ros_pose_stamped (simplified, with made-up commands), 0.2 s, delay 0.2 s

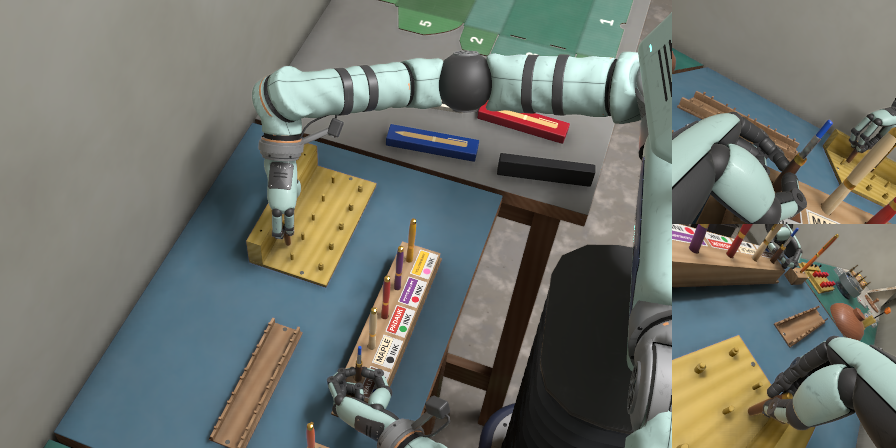R 601 -31 918, 0 -1 -100, -12 99 -1, 3, tips 13 32 105, 17 47 105, 4 49 105. L 441 182 915, 24 -94 -23, -97 -25 2, 0, tips 15 -29 90, 16 -47 91, 6 -38 54. Base. Camera 319 777 1999, 15 -60 -78, -97 -24 0
right_pose: {position: {x: 0.6010, y: -0.0310, z: 0.9185}, orientation: {x: 0.061, y: -0.998, z: 0.003, w: 0.001}}
right_gripper: {position: 0.0026}
right_thumb: {thumb_x: 0.0128, thumb_y: 0.0325, thumb_z: 0.1046}
right_index: {index_x: 0.0174, index_y: 0.0467, index_z: 0.1052}
right_middle: {middle_x: 0.0035, middle_y: 0.0486, middle_z: 0.1055}
left_pose: {position: {x: 0.4412, y: 0.1823, z: 0.9152}, orientation: {x: 0.624, y: -0.477, z: 0.484, w: 0.386}}
left_gripper: {position: 0.0004}
left_thumb: {thumb_x: 0.0149, thumb_y: -0.0292, thumb_z: 0.0898}
left_index: {index_x: 0.0155, index_y: -0.0468, index_z: 0.0913}
left_middle: {middle_x: 0.0056, middle_y: -0.0376, middle_z: 0.0542}
base: {forward: 0.0000, left: 0.0000, turn_left: 0.000}

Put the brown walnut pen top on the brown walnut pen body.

right_pose: {position: {x: 0.5922, y: -0.0145, z: 0.9823}, orientation: {x: 0.023, y: -1.000, z: 0.003, w: 0.001}}
right_gripper: {position: 0.0000}
right_thumb: {thumb_x: 0.0130, thumb_y: 0.0371, thumb_z: 0.1032}
right_index: {index_x: 0.0172, index_y: 0.0441, index_z: 0.1043}
right_middle: {middle_x: 0.0037, middle_y: 0.0466, middle_z: 0.1045}
left_pose: {position: {x: 0.4411, y: 0.1824, z: 0.9153}, orientation: {x: 0.624, y: -0.477, z: 0.484, w: 0.386}}
left_gripper: {position: 0.0000}
left_thumb: {thumb_x: 0.0152, thumb_y: -0.0321, thumb_z: 0.0885}
left_index: {index_x: 0.0163, index_y: -0.0430, index_z: 0.0898}
left_middle: {middle_x: 0.0056, middle_y: -0.0377, middle_z: 0.0543}
